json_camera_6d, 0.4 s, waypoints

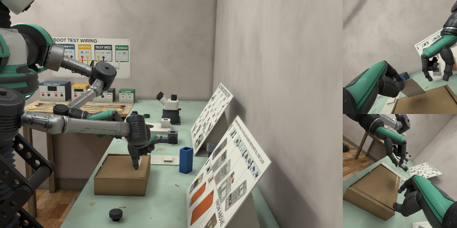R -108 148 1127, -3 84 54, 3 -54 84, 17, tips 15 24 124, 15 69 125, 7 44 75, -10 40 66, -21 39 60. L -160 74 1215, 69 71 15, -72 70 -3, 0, tips 15 -41 123, 17 -51 124, 7 -45 63, -10 -43 56, -22 -42 50. Base. Camera 1285, 2 -98 -22
{"right": {"position": [-0.108, 0.148, 1.127], "rotation": [-0.999, -0.040, 0.009, 0.029, -0.539, 0.842], "gripper": 0.017, "thumb": [0.015, 0.024, 0.124], "index": [0.015, 0.069, 0.125], "middle": [0.007, 0.044, 0.075], "ring": [-0.010, 0.040, 0.066], "little": [-0.021, 0.039, 0.060]}, "left": {"position": [-0.160, 0.074, 1.215], "rotation": [0.123, 0.089, -0.988, -0.716, 0.697, -0.026], "gripper": 0.000, "thumb": [0.015, -0.041, 0.123], "index": [0.017, -0.051, 0.124], "middle": [0.007, -0.045, 0.063], "ring": [-0.010, -0.043, 0.056], "little": [-0.022, -0.042, 0.050]}, "base": [0.000, 0.000, 0.000]}

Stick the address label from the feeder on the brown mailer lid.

{"right": {"position": [-0.108, 0.148, 1.127], "rotation": [-0.999, -0.040, 0.009, 0.029, -0.539, 0.842], "gripper": 0.017, "thumb": [0.015, 0.024, 0.124], "index": [0.015, 0.069, 0.125], "middle": [0.007, 0.044, 0.075], "ring": [-0.010, 0.040, 0.066], "little": [-0.021, 0.039, 0.060]}, "left": {"position": [-0.171, 0.109, 1.222], "rotation": [0.122, 0.089, -0.988, -0.717, 0.697, -0.026], "gripper": 0.000, "thumb": [0.020, -0.061, 0.114], "index": [0.021, -0.031, 0.113], "middle": [0.007, -0.045, 0.063], "ring": [-0.010, -0.043, 0.056], "little": [-0.022, -0.041, 0.051]}, "base": [0.000, 0.000, 0.000]}
